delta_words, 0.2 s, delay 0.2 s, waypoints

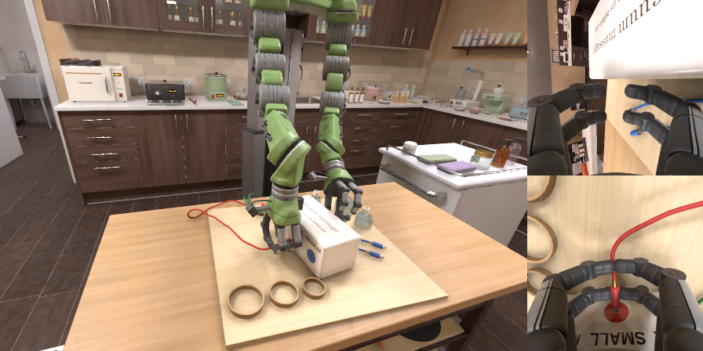R 59 437 532, -2 100 -1, -42 0 91, 0, tips 18 -6 131, 18 6 131, -18 10 128, -18 -11 128. L 236 381 595, 3 46 -89, -19 88 45, 20, tips 18 18 130, 18 -18 130, -18 -18 130, -18 18 130. Base. Camera 479, 2 41 91, 100 -5 0

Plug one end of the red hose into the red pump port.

R right 13 away 6 tipaway 0t501524478i500466464m500468473r500532472 L left 6 near 3 ccw 1 close 1t500500499i500500500m500500500r500500500 B500500500
